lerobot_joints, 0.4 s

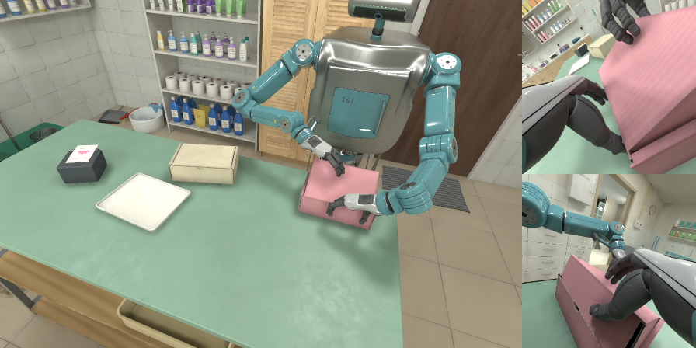R joints 34 47 -50 127 47 -35 33, 413 -32 904, 1 61 -79, 76 51 40, 55, tips 17 11 124, 21 81 125, 4 81 125. L joints 62 7 -37 51 78 -85 -63, 542 35 829, -20 -15 -97, -3 99 -14, 84, tips 15 3 124, 20 -96 125, 4 -96 125. Torso joints 269. Base. Camera 1192 -54 1465, -74 -23 -63, -32 95 3
{"right_j1.pos": 34.1, "right_j2.pos": 46.5, "right_j3.pos": -49.6, "right_j4.pos": 127.4, "right_j5.pos": 47.5, "right_j6.pos": -34.6, "right_j7.pos": 32.8, "right_grip.pos": 57, "right_thumb_x.pos": 16.9, "right_thumb_y.pos": 11.4, "right_thumb_z.pos": 124.0, "right_index_x.pos": 20.8, "right_index_y.pos": 81.3, "right_index_z.pos": 125.2, "right_middle_x.pos": 4.2, "right_middle_y.pos": 81.1, "right_middle_z.pos": 125.2, "left_j1.pos": 61.6, "left_j2.pos": 7.2, "left_j3.pos": -37.1, "left_j4.pos": 51.2, "left_j5.pos": 78.4, "left_j6.pos": -84.7, "left_j7.pos": -62.6, "left_grip.pos": 87, "left_thumb_x.pos": 14.6, "left_thumb_y.pos": 2.6, "left_thumb_z.pos": 124.4, "left_index_x.pos": 20.2, "left_index_y.pos": -95.7, "left_index_z.pos": 125.3, "left_middle_x.pos": 4.1, "left_middle_y.pos": -96.2, "left_middle_z.pos": 124.9, "t1.pos": 269.1, "forward.pos": 0.0, "left.pos": 0.0, "turn_left.pos": 0.0}

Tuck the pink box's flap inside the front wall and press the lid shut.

{"right_j1.pos": 32.0, "right_j2.pos": 46.4, "right_j3.pos": -49.9, "right_j4.pos": 127.2, "right_j5.pos": 45.4, "right_j6.pos": -33.6, "right_j7.pos": 32.4, "right_grip.pos": 54, "right_thumb_x.pos": 11.0, "right_thumb_y.pos": 14.9, "right_thumb_z.pos": 124.2, "right_index_x.pos": 20.8, "right_index_y.pos": 81.5, "right_index_z.pos": 125.2, "right_middle_x.pos": 4.1, "right_middle_y.pos": 80.9, "right_middle_z.pos": 125.2, "left_j1.pos": 61.6, "left_j2.pos": 7.1, "left_j3.pos": -37.2, "left_j4.pos": 51.0, "left_j5.pos": 78.5, "left_j6.pos": -84.8, "left_j7.pos": -62.9, "left_grip.pos": 87, "left_thumb_x.pos": 14.9, "left_thumb_y.pos": 2.1, "left_thumb_z.pos": 124.4, "left_index_x.pos": 22.2, "left_index_y.pos": -95.8, "left_index_z.pos": 125.3, "left_middle_x.pos": 4.1, "left_middle_y.pos": -96.3, "left_middle_z.pos": 124.9, "t1.pos": 268.9, "forward.pos": 0.0, "left.pos": 0.0, "turn_left.pos": 0.0}
